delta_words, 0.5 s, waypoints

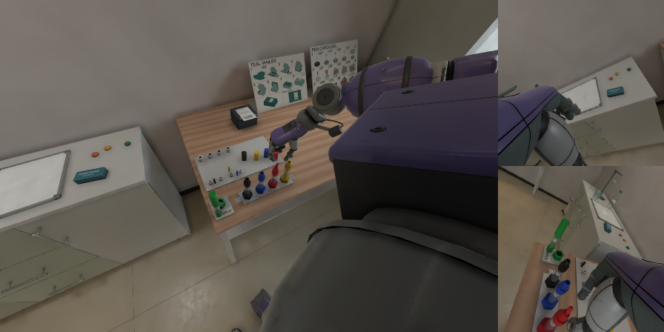R 105 414 382, 1 100 -1, -100 1 -5, 16, tips 15 25 124, 15 69 126, 6 44 74, -10 40 66. L -468 132 17, 0 100 0, 71 0 -71, 96, tips 15 12 123, 21 -106 124, 4 -106 125, -13 -107 122. Base. Head -45 50. Camera 576, 0 77 64, 100 0 0

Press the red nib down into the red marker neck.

R right 1 near 2 cw 19 open 1t500500500i500500500m500500499r500500500 L right 0 B500500500
